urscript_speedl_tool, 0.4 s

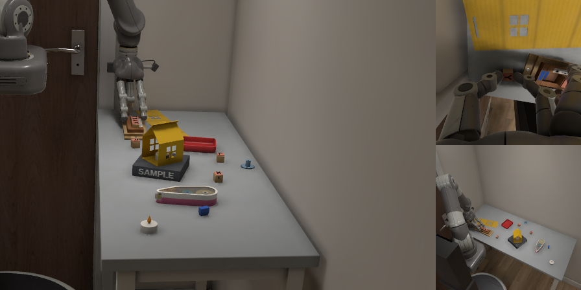R -253 586 2025, 0 100 0, 34 0 -94, 19, tips 0 -23 175, 30 118 162, 0 19 178, -30 115 164. Camera 617, 3 32 95, 100 -8 0

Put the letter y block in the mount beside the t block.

speedl(in_tool([-0.001, 0.015, -0.073, 0.00, 0.00, -0.24]), a=5)
rq_move(251)
set_thumb([0.000, 0.015, -0.003])
set_index([0.000, -0.022, 0.014])
set_middle([0.000, -0.024, -0.008])
set_ring([0.000, -0.022, 0.013])
